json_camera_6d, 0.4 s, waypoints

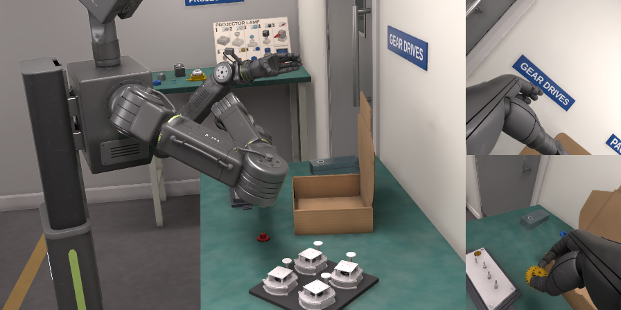R 58 -1 1692, -9 76 64, 90 -21 37, 6, tips 13 26 105, 13 54 106, 6 37 55, -8 34 50, -18 34 45. L 143 -259 1792, 47 22 -86, -83 44 -34, 81, tips 13 10 103, 18 -89 104, 3 -89 105, -11 -90 102, -24 -88 86. Base. Camera 708, -7 -94 -32
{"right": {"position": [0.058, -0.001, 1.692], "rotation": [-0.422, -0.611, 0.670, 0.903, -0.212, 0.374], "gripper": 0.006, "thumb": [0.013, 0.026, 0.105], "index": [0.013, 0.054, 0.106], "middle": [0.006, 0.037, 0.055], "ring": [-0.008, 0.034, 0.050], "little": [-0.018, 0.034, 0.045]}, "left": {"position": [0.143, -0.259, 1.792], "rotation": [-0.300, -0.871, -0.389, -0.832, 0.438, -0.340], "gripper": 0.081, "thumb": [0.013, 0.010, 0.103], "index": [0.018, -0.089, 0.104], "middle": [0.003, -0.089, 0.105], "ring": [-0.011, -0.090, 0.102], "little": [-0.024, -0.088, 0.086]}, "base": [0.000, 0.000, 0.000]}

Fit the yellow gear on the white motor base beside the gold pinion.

{"right": {"position": [0.025, 0.015, 1.821], "rotation": [-0.625, -0.552, 0.552, 0.761, -0.273, 0.589], "gripper": 0.000, "thumb": [0.014, 0.035, 0.103], "index": [0.014, 0.045, 0.103], "middle": [0.005, 0.037, 0.055], "ring": [-0.008, 0.035, 0.049], "little": [-0.018, 0.034, 0.045]}, "left": {"position": [0.143, -0.259, 1.792], "rotation": [-0.301, -0.871, -0.389, -0.832, 0.439, -0.339], "gripper": 0.081, "thumb": [0.013, 0.010, 0.103], "index": [0.018, -0.089, 0.104], "middle": [0.003, -0.089, 0.105], "ring": [-0.011, -0.090, 0.102], "little": [-0.024, -0.088, 0.086]}, "base": [0.000, 0.000, 0.000]}
